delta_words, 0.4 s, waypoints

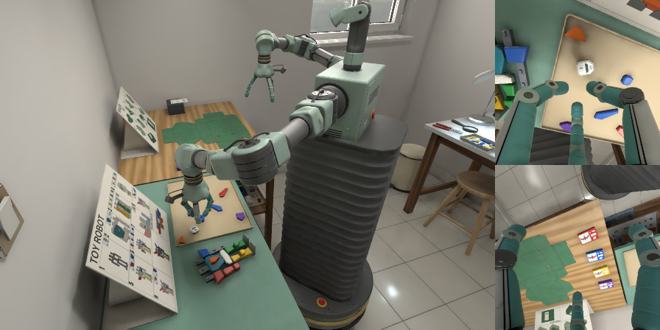R 73 438 1330, 0 100 0, -55 0 -83, 142, tips 0 -82 147, 71 41 147, -71 41 147. L -178 668 729, 0 100 0, -92 0 39, 29, tips 0 23 146, 19 -12 147, -19 -12 147. Base. Camera 748, -1 54 84, 100 1 0

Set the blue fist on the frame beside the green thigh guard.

R right 0 tipaway 0 L left 51 down 25 away 84 cw 27 close 2t500499501i500501500m500500500 B500500500
